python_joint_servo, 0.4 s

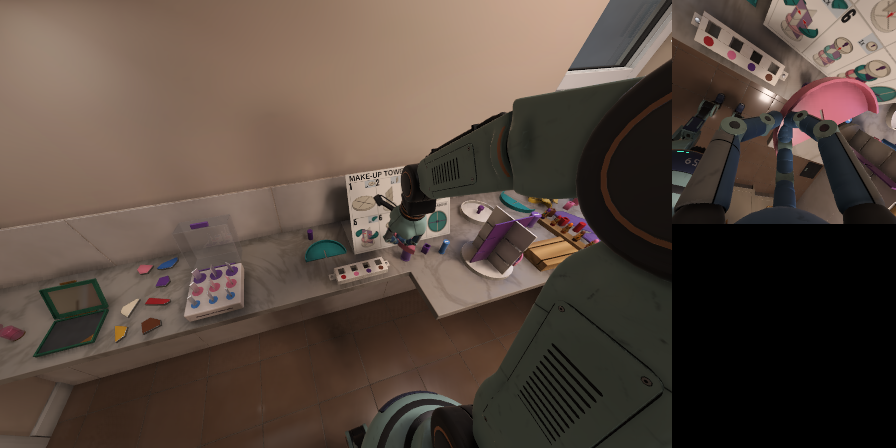R joints 10 3 123 -6 33 80, 424 -90 205, 26 -11 -96, 7 -99 13, 0, tips 0 -10 145, 6 3 146, -4 4 145. Torso joints 319. Base. Head -14 44. Camera 48 190 685, 70 -17 -70, -24 -97 0
arm.servo_j([0.173, 0.059, 2.154, -0.098, 0.584, 1.388])
arm.gripper.move(0.000)
arm.move_thumb(0.000, -0.010, 0.145)
arm.move_index(0.006, 0.003, 0.146)
arm.move_middle(-0.004, 0.004, 0.145)
torso.move(0.319)
base.move(0.000, 0.000, 0.000)
head.move(-0.241, 0.769)

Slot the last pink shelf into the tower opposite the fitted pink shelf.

arm.servo_j([0.568, 0.132, 2.155, 0.337, 0.570, 0.326])
arm.gripper.move(0.030)
arm.move_thumb(0.000, 0.014, 0.130)
arm.move_index(-0.025, -0.015, 0.118)
arm.move_middle(0.023, -0.013, 0.120)
